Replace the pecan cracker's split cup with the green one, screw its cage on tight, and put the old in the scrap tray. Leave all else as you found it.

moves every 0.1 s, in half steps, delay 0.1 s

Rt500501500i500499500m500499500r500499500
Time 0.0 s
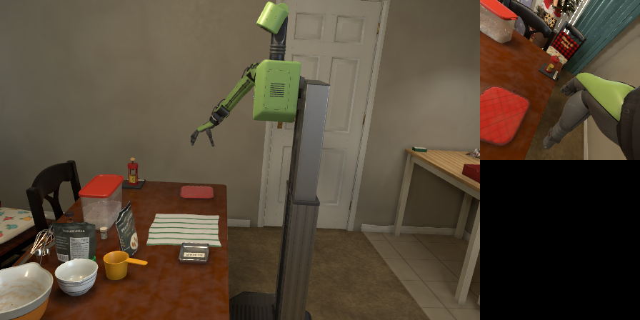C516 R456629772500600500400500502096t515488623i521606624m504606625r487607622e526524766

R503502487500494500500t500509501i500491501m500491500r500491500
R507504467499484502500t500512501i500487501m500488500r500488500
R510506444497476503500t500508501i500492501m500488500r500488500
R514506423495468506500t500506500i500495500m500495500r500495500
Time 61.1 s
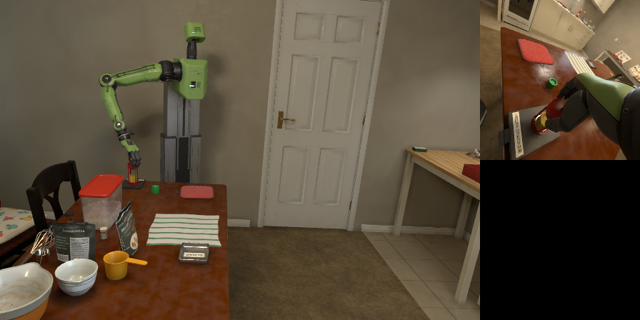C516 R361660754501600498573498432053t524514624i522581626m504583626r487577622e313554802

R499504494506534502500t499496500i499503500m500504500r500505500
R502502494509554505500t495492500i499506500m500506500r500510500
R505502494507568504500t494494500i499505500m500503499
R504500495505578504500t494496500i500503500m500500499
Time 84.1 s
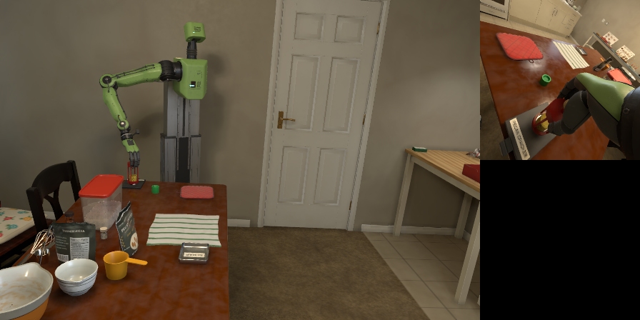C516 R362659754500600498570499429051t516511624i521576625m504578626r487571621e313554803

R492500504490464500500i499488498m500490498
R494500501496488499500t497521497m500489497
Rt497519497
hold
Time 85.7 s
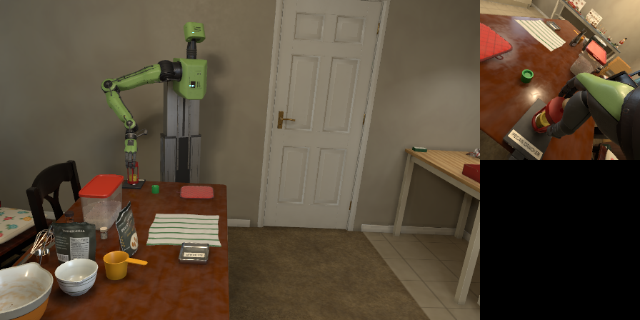C516 R361659752500600504499504400067t515506625i521588625m504587626r487587622e315567814

R495498496497608500500
R497498495500608500500
R497500495502610501500
R494500498500610503500
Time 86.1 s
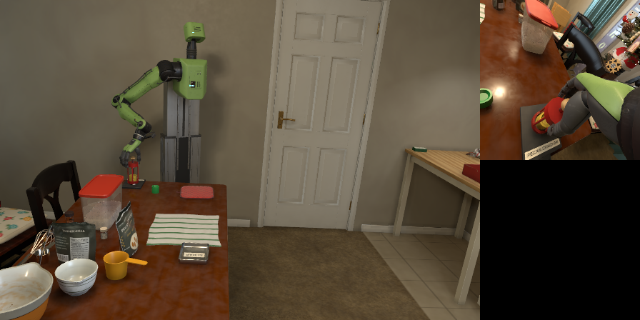C516 R360659752503600502425503434066t515506625i521587625m504587626r488588622e330590822

R493498499499608504500
R493498499496602507500
R496500502492590509500
R497500500494554508500
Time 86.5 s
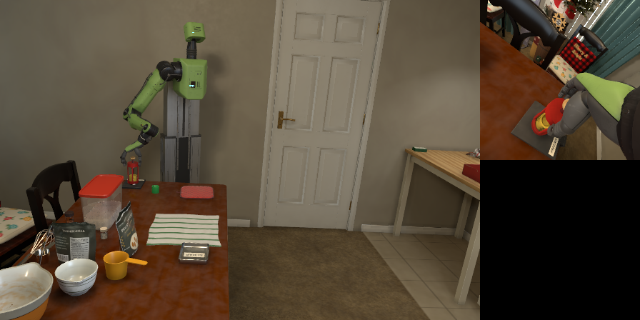C516 R360659752498600496400498510066t515506625i521587625m504587626r488588622e346604814

R497498500499518504500
hold
R497500500500500500500
hold
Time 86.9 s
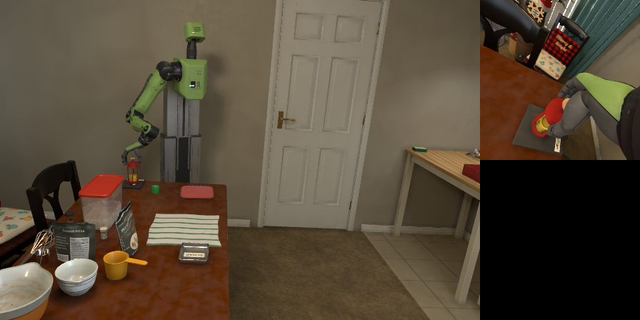C516 R359659752497600497401497513066t515506625i521587625m504587626r488588622e348604813

Rt500503500i500495500m500496500r500496500
R501500498500498500500t500499500i500493500m500493500r500493500
R501500498t501505500i500497500m500499500
R501500498501496498500t501515499i500494500m500497499r500495500
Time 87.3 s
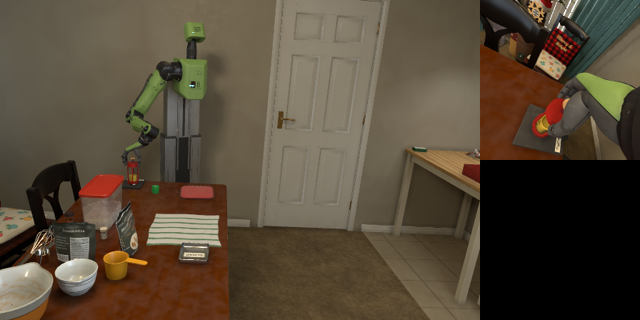C516 R359659752497600497401498512059t515508625i521581625m504583626r488581622e348604813

R501500498501494498500t501523497i500490499m500495499r500496500
R500500500504484498500t501523497i500490499
R497498500507466498500t501524496i500489498m500493499r500496500
R496498499505436494500i500488498m500493499r500496500
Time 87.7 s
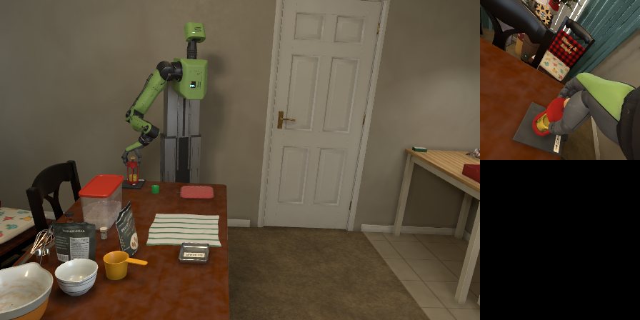C516 R360659751500600500400500492051t516512624i521577625m504579625r488577622e345603814

R498498499504408493500i500489499
R502498501502392494500i500491499m500496499
R504500501500386497500i500493499
R506500502500386500500t497526496m501498500
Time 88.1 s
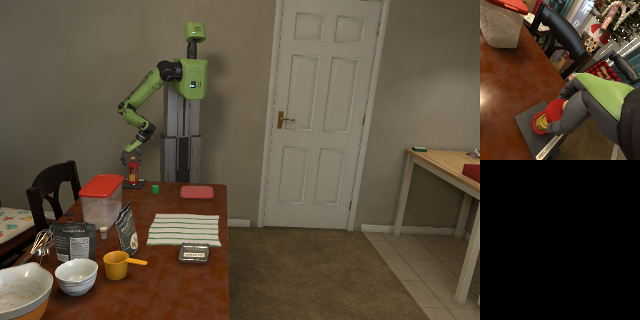C516 R360659751502600502437503422051t519509625i521574625m504577624r488575622e329589821

R507500504500386500500t498527496i499492499m501497500
R506502505500386500500
R505502507503388500500
R501504508504394498500t498526496
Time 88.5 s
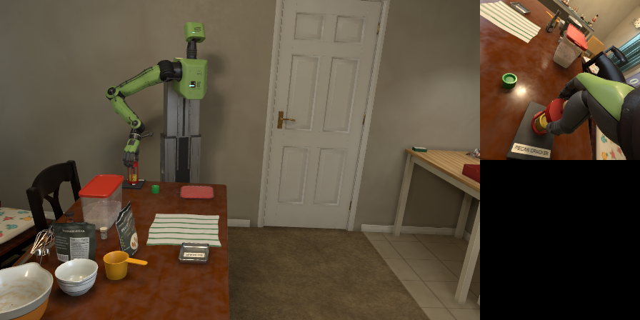C516 R362659752498600502506503400051t519510625i521575625m504577625r488575622e315567814

R498502506503402497500i500490498m500495499
R496498505501414496500
R493492505501428496500t499524496
R493490502500442497500
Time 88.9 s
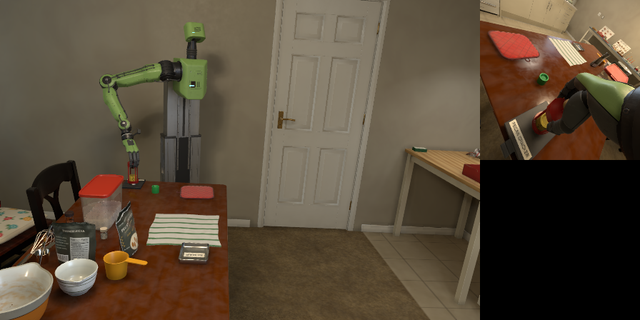C516 R361659753500600501569501428051t517512625i521577625m504579625r488575622e313553801

R497488500498456496500
R499490502498474499500
R502494501500490500500
R502498501
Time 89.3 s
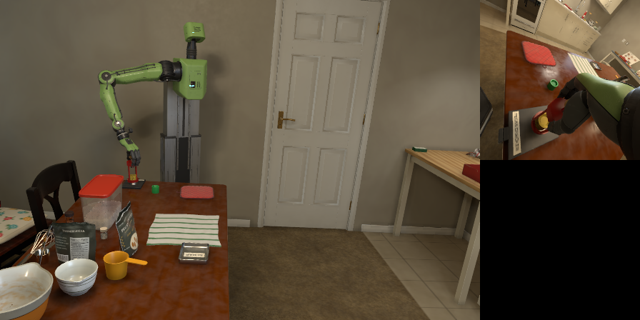C516 R361657753501600500580500440051t517512625i521577625m504579625r488575622e314549796

R500500500500500500500t502522497i499488498m500492498
hold
hold
R502498501
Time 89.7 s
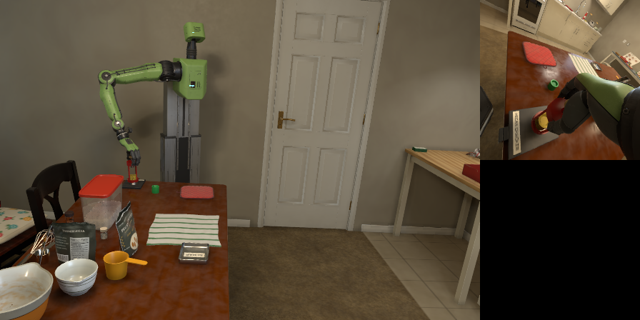C516 R361657753501600500580500440051t518512625i521577625m504579625r488575622e314549796

R502488501e500488497
R500472500e501472498
R500456500e502456494
R502448501e502450491
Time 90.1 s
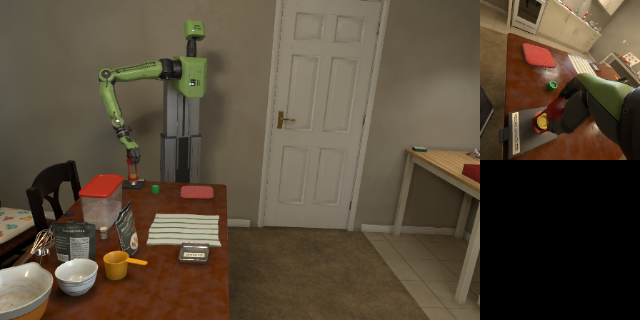C516 R361650753501600501580500441051t518512625i521577625m504579625r488575622e314543795

R502450501e501452496
R499460502e500462503
R499478502e499480504
hold
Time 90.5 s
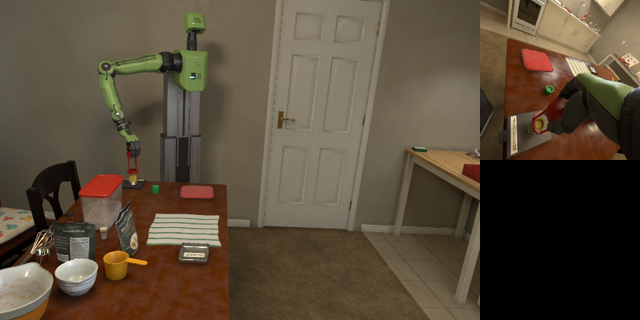C516 R361644753501600501580500441051t518512625i521577625m504579625r488575622e314535796

hold
hold
hold
R503498500500502500500
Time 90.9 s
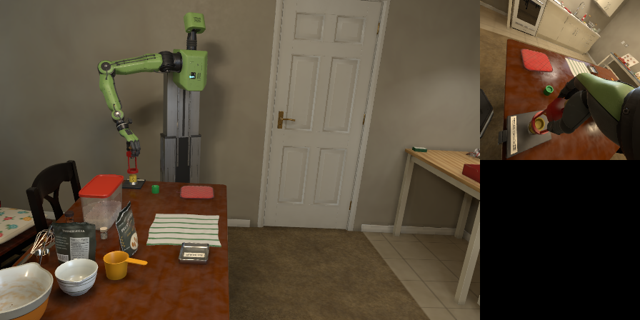C516 R361644753501600501580500440051t518512625i521577625m504579625r488575622e314535796

R505500494499512502500
R507500488498528506500
R511500480496542507500
R513500477495554503500
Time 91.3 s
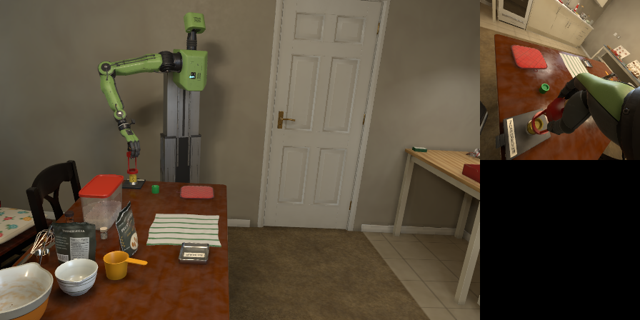C516 R362644750497600499563501422051t518512625i521577625m504579625r488575622e313538799

R510498475493564502500
R506498474493570499500
R503498471493572499500
R504498470494574498500
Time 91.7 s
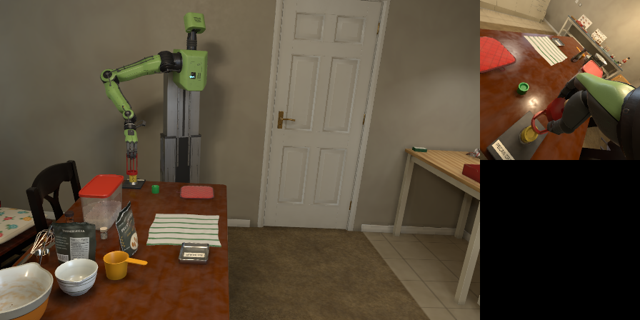C516 R363644745496600497521497402051t518512625i521577625m504579625r488575622e315553810

R506498464494574498500
R507498457496574499500
R506498448500574500500
R506496435503570500500
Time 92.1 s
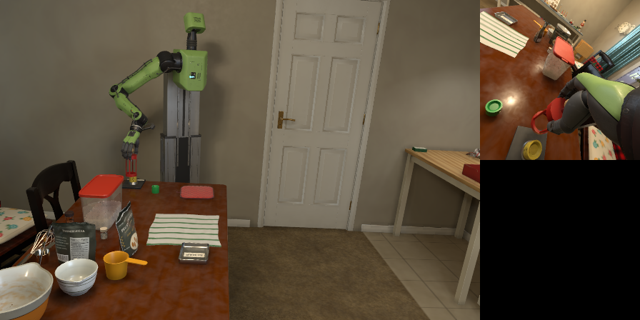C516 R364644734496600498458496409051t518512625i521577625m504579625r488575622e328575815

R508498421506556499500
R508504411506538499500
R506522420504510498500
R504540439501486498500
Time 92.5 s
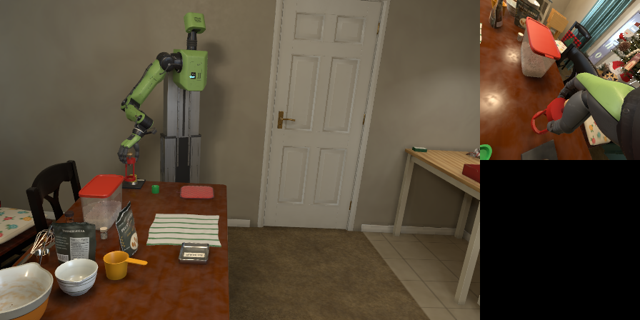C516 R366647718497600502440500420051t518512625i521577625m504579625r488575622e347588803

R502550466498474499500
R501552486497472500500
R497548497497474500500
R499542502497478500500
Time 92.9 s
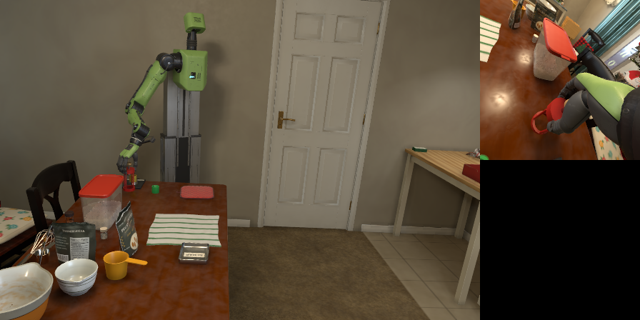C516 R367660713497600501457500410051t518512625i521577625m504579625r488575622e352591802

R499534504499484502500
R499524504497490500500
R499510502498494499500
hold
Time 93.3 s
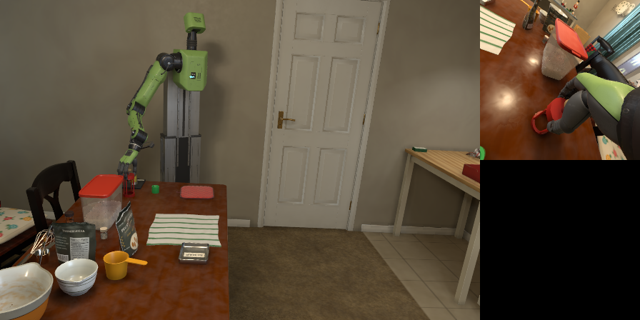C516 R367664714497600500464499407051t518512625i521577625m504579625r488575622e352592803

hold
R500500500t500511499i500494499m500496499
Rt501500500i500499500m500499500
Rt500499500i500501500m500502500r500502500
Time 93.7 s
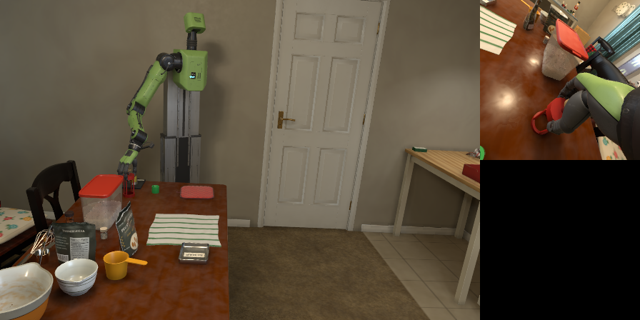C516 R367664714497600500464499407053t519511625i521578625m503580625r488575622e352592803

R499498502500502500500t500498500i500503500m500503500r500503500
R499490502500508500500t500497500i500504500m500504500r500505500
R500478500500514497500t499493500i500509500m500507500r500512500
R500460500500522497500t498492500i500511500m500508500r500514500
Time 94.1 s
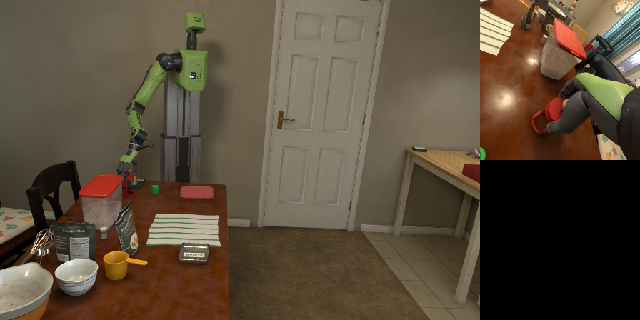C516 R367661714499600500456500410065t518506625i521586625m503586625r488584622e352591803

R497444503500532497500t497495500i500508500
R496428515498538499500i500503500
R495426537499536502500m501501500
R490452572
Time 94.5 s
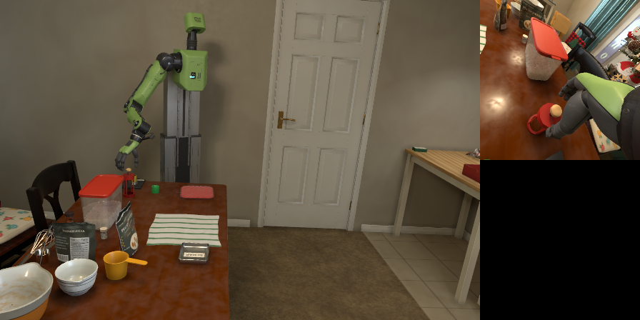C516 R366646719500600499435499424073t516502625i521591625m504590625r488591622e347588803

R485484601499498502500
R483502603499472502500
R486508590500452500500
R492518576503444500500
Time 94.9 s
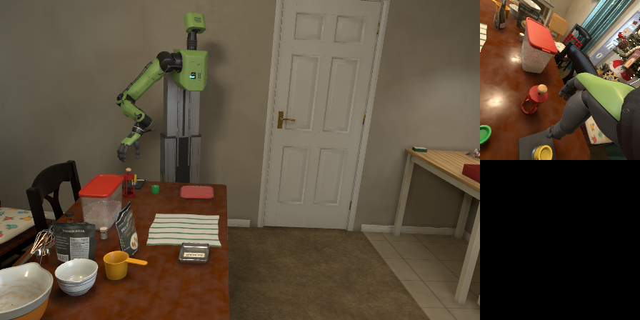C516 R362646740499600498456498410073t516502625i521591625m504590625r488591622e329576816

R496528561506442499500
R497542554507442498500
R495556550504446498500
R494576536501456498500
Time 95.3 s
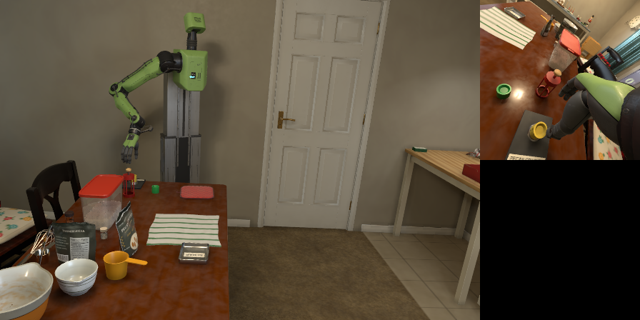C516 R361654750500600502492502400073t516502625i521591625m504590625r488591622e322567822

R495588522496470499500
R500584510496484499500
R503570503
R503554500500502500500
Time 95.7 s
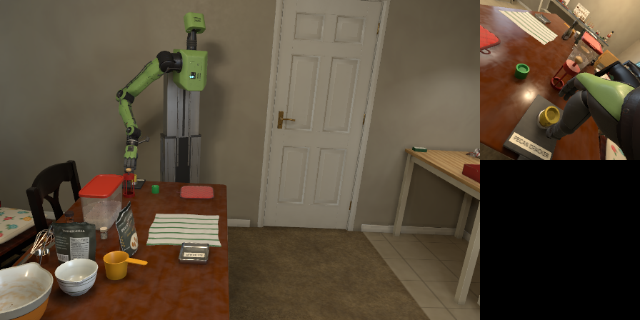C516 R361672753500600499507499400073t516502625i521591625m504590625r488591622e332579830

R500540500
R498522499500502500500
R498508499
hold
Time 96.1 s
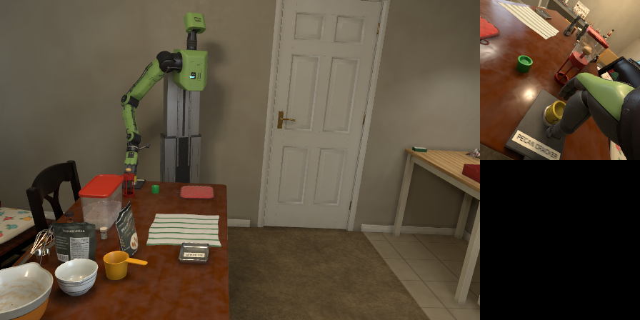C516 R361678753500600500506500400073t516502625i521591625m504590625r488591622e336583830

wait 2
Rt499507500i500491500m500492500r500493500
Rt499510500i500488500m500488500r500489500
Rt500510500i500488500m500488500r500489500
Rt500510500i500488500m500488500r500488500
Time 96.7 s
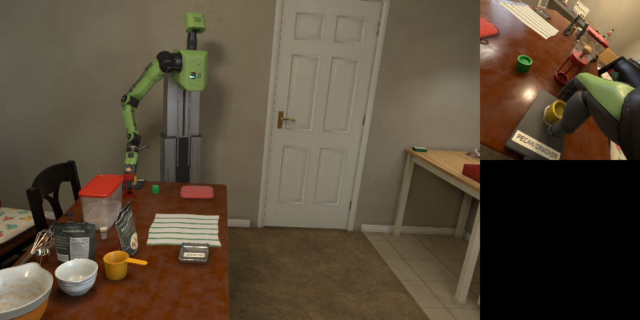C516 R361678753500600500506500400054t515511625i521580625m504580625r488581622e336583830

Rt500509500i500488500m500488500r500488500
Rt500509500i500495500m500495500r500489499
Rt500510500i500495500m500495500r500494499
Rt500502499i500497499m500499499r500495500
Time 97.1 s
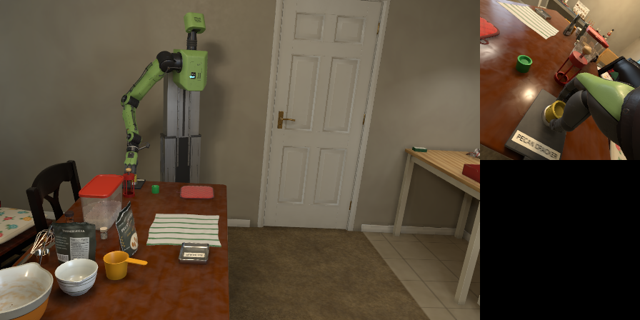C516 R361678753500600500506500400037t515519625i521571626m504571626r488569622e336583830

Rt501507498i500493499m500497499
Rt501514496i500490497m500495498
hold
R502498501t501516496i499488497m500492498r500497500
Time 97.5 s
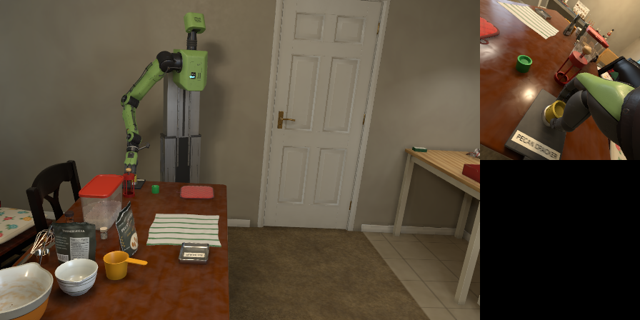C516 R361678753500600500506500400034t515521624i521569625m504569625r488565622e336583830

hold
Rt502516497
hold
R500498503
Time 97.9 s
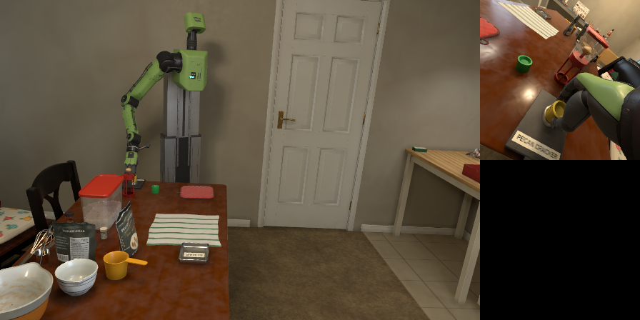C516 R361678753500600500506500400033t515521624i521569625m504568625r488563622e336583830

hold
hold
hold
R500498503
R500494503
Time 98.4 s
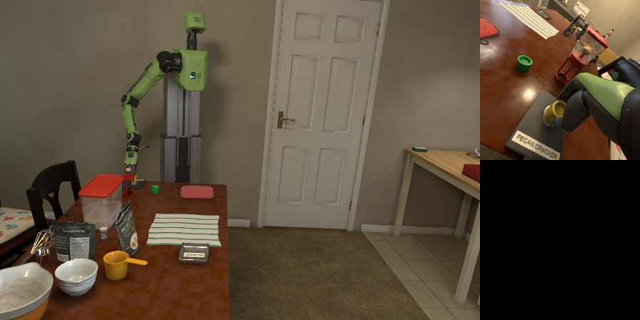C516 R361678753500600500506500400033t515521624i521569625m504568625r488563622e336583830

R500486503
R503470503500498500500
R506454502
R527452502500496500500
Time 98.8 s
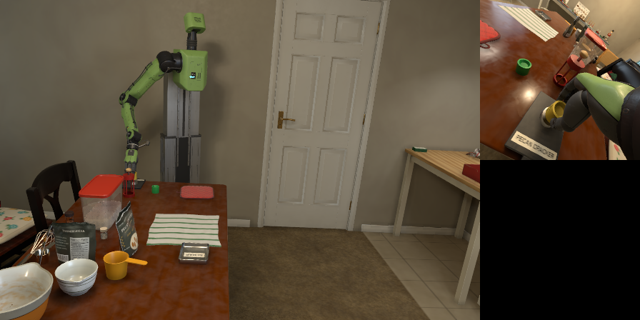C516 R361672753500600500506500400033t515520624i521569625m504568625r488563622e331579830

R560466502500494500500t500517497m500494499
R586484506500494500500
R599498506500490500500
R599506506500488500500
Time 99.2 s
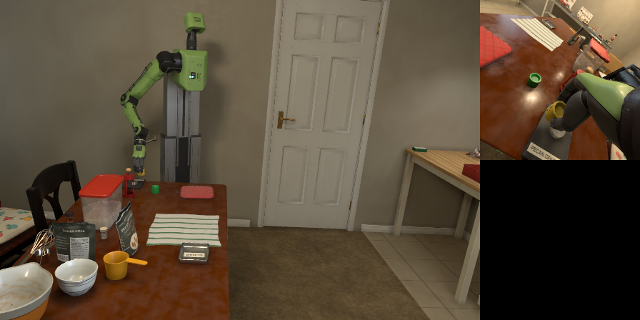C516 R380668754500600500513500401033t514520624i521569625m504568626r488563622e338585833

R591510505500486500500
R581516505500486500500
R569526504500488500500
R553536505500490500500
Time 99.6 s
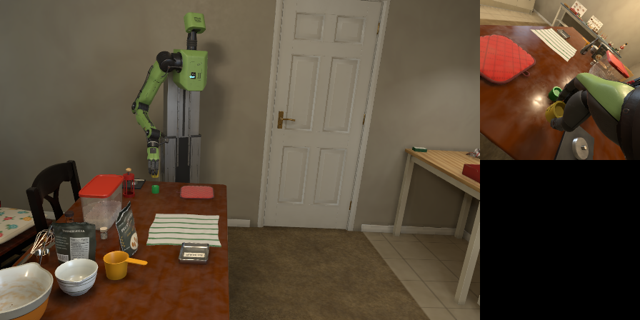C516 R395671754500600500522500402033t514520624i521569625m504568626r488563622e354595836

R536544503500492500500
R520544504498494499500
R510540503
R504534501500498500500
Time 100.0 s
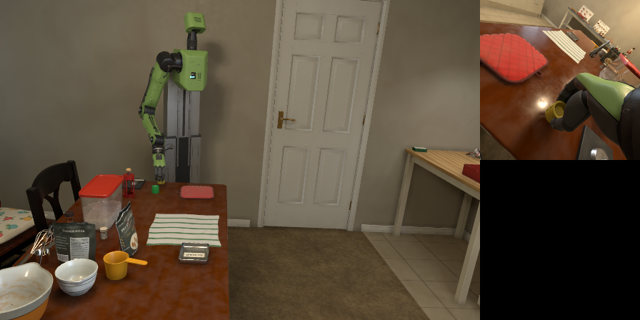C516 R401681755500600500527500404033t514520624i521569625m504568626r488563622e362598835

R503526500
R500516500
R500506500
hold
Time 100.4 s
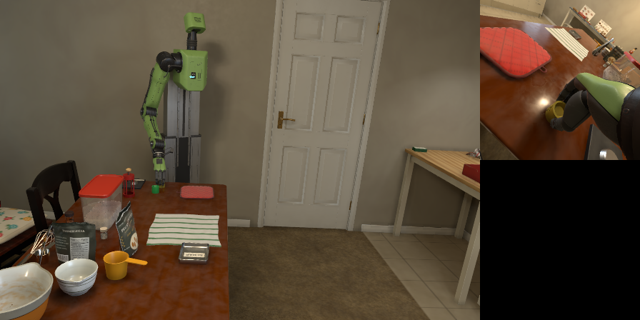C516 R401685755500600500527500404033t514520624i521569625m504568626r488563622e364599834

hold
Rt501509499i500494499m500497499
Rt501500500i500499500m500499500
Rt500499500i500502500m500502500r500502500
Rt500498500i500503500m500503500r500503500
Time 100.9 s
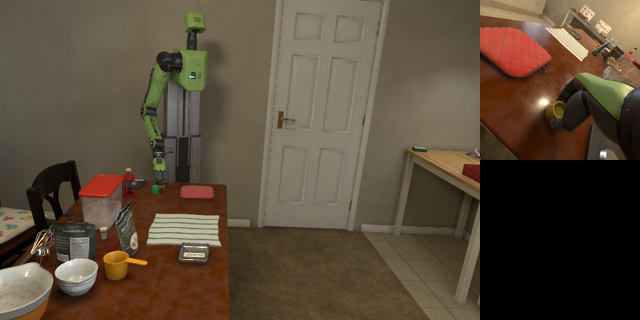C516 R401685755500600500527500404036t515518625i521570625m504569626r488563622e364599834

Rt500497500i500504500m500504500r500505500
Rt500493500i500507500m500510500r500512500
R500500500t500488500i500514500m500516500r500522500
Rt500491500r500518500
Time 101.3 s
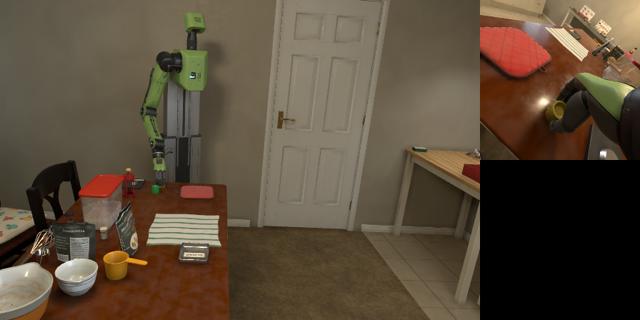C516 R401685755500600500527500404058t514509625i521582626m503583626r488581622e364599834

hold
hold
Rt501500500
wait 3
R500492500
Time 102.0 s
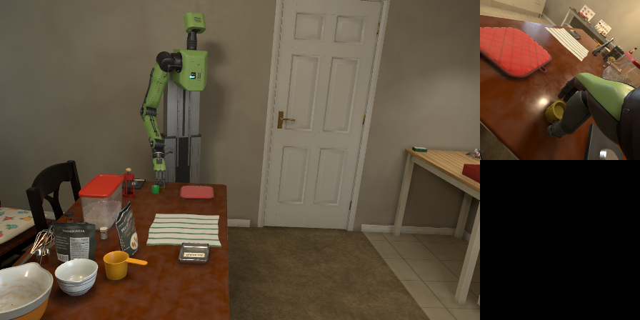C516 R401685755500600500527500404065t515507625i521586625m503587626r488587622e364599834

R500480500
R500464500500502500500
R500446500
R498442480500508500500
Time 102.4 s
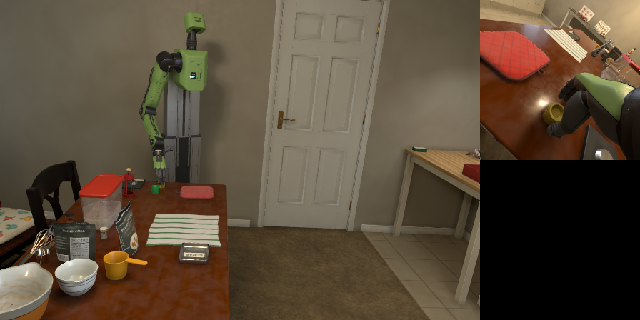C516 R401679754500600500526500404065t515507625i521586625m503587626r488587622e361598836

R492450447500514500500
R489468421500518500500
R488490413500520500500
R489508424500516500500
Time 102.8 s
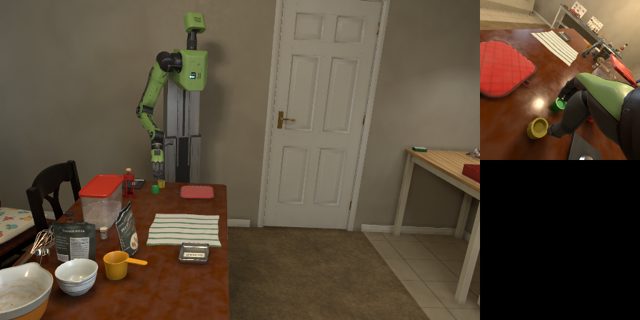C516 R399670740500600500514500401065t515507625i521586625m503587626r488587622e360598825

R492518447500510500500
R494518469
R496512486500502500500
hold
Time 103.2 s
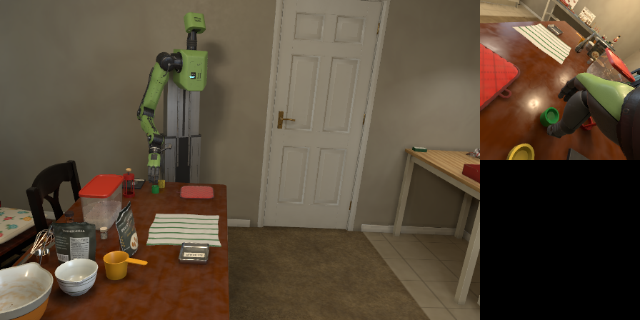C516 R398673732500600500509500400065t515507625i521586625m503587626r488587622e364600818

hold
hold
R500514500500498500500t500504500i500495500m501495500r500496500
R500528500
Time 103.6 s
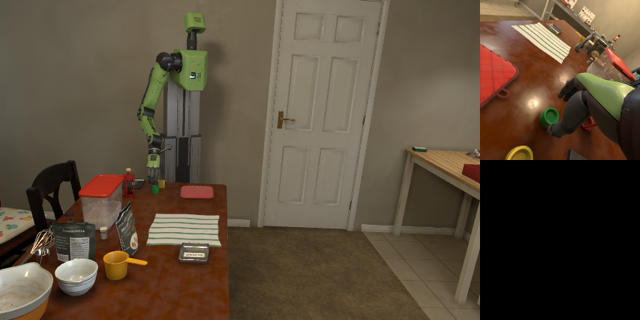C516 R397676732500600500509500400061t515508625i521583625m504585626r488585622e364600818

R500536500500496500500i500495500m500495500r500495500
R498538499t500503500m500497500
R500532500500498500500t500501500m500499499
R500524500500498500500t500507499i500496500m500497499
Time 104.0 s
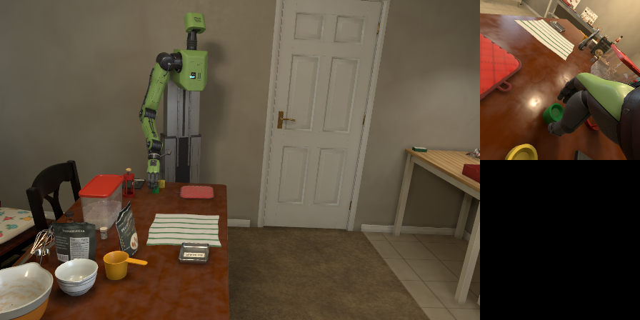C516 R397683732500600500511500401054t515512625i521580625m504581625r488581622e368601816

R500514500t500501500i500499500m500499500
Rt500507500i500496500m500498500
Rt499499500i500502500m500501500
hold
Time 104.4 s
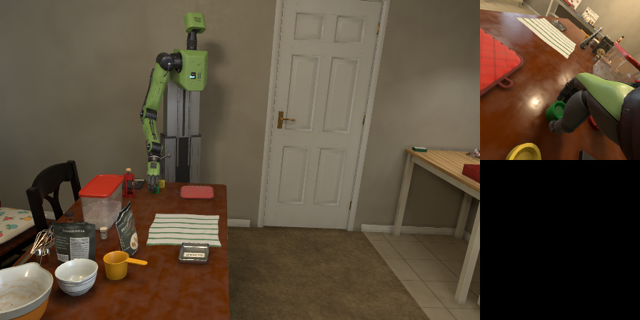C516 R397684732500600500512500401047t515516625i521577625m504579625r488581622e369601815

hold
Rt500509500i500490500m500491500r500492500
Rt500512500i500488500m500488500r500488500
R499500502t500511500i500489500m500488500r500488500
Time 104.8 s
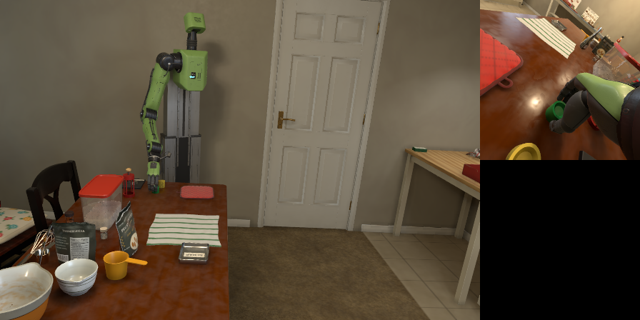C516 R397684732500600500512500401035t515521625i521571626m504571625r488572622e369601815

Rt500503499i500499499m500500499r500494500
Rt501510498i500496499m500501499
Rt502517496i500492498m500499499
Ri500491498m500497499
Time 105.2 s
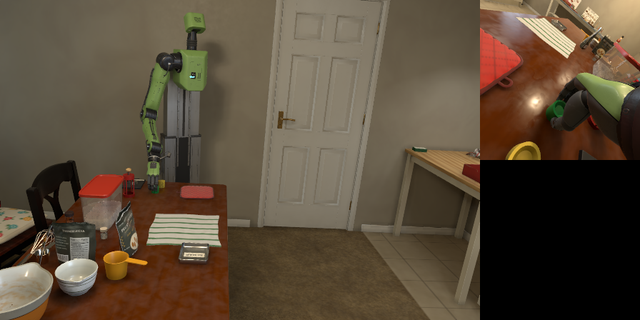C516 R397684732500600500512500401034t515523624i521572626m504573625r488569622e369601816

Rt501516496i500488497m500494498r500497500
Ri499487497m500493498
Rm500494499
R500498500
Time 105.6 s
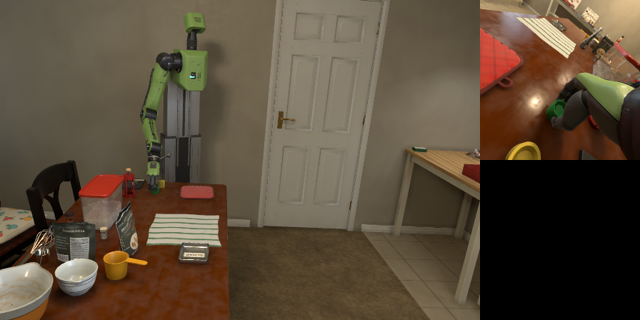C516 R397684732500600500512500401033t515523624i521572625m504572625r488566622e369601816

hold
R500494500
R500486500
R499470502500502500500
